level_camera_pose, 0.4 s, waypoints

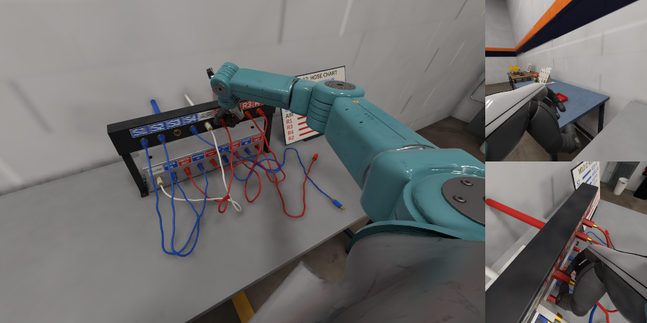R -75 402 638, -56 81 16, 77 45 45, 8, tips 15 31 107, 18 63 110, 7 46 62. L -588 386 -140, -29 71 64, 95 25 15, 17, tips 17 -25 106, 17 -70 107, 6 -44 74. Base. Head -42 42. Camera 1449, 0 67 74, 100 0 0
R481601409444581516577545545008t500500500i500500500m500500500 L353596215471571564595525515017t500500500i500500500m500500500 B500500500 E500500

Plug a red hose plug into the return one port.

R487594398444581516577545545017t502493500i499507497m500498510 E501500
